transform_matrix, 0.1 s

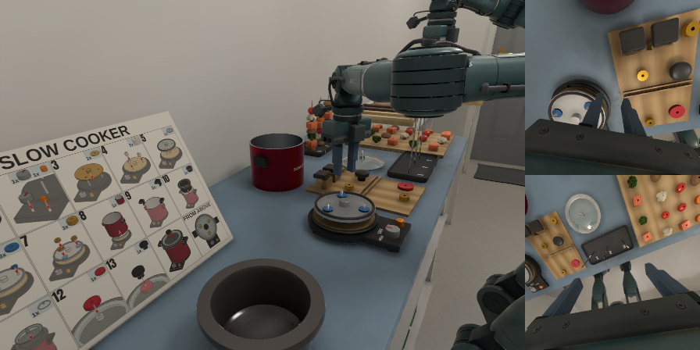R 415 -73 286, 0 0 -100, 0 -100 0, 110. L 465 288 96, -1 2 -100, -30 -95 -1, 32. Base. Camera 73 949 399, 66 -64 -38, -71 -70 -4
right matrix: 1.000 0.000 0.000 0.415 0.000 -1.000 0.000 -0.073 0.000 0.000 -1.000 0.286; gripper: 0.110
left matrix: 0.954 -0.298 -0.014 0.465 -0.298 -0.954 0.015 0.288 -0.018 -0.010 -1.000 0.096; gripper: 0.032
base: 0.000 0.000 0.000

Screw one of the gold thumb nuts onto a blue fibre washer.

left matrix: 0.997 0.074 -0.012 0.474 0.074 -0.997 0.012 0.262 -0.011 -0.013 -1.000 0.094
